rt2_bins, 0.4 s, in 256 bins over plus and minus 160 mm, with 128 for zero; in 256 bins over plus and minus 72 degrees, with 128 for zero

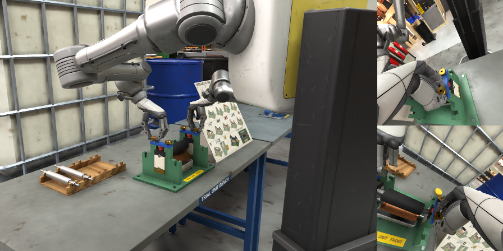R 613 -39 179, -2 1 -100, 94 35 -1, 17, tips 16 34 134, 26 67 135, 6 66 135, -12 47 60. L 567 168 178, 1 0 -100, 59 80 1, 16, tips 16 -34 133, 25 -67 135, 6 -66 135, -11 -47 60. Base. Camera -534 568 539, 86 -43 -26, -44 -90 2

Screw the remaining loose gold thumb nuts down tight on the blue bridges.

0 127 128 129 128 127 75 250 128 128 128 128 128 128 128 129 128 128 128 128 129 128 128 128 128 75 252 127 128 129 128 128 128 128 128 128 128 128 128 128 128 128
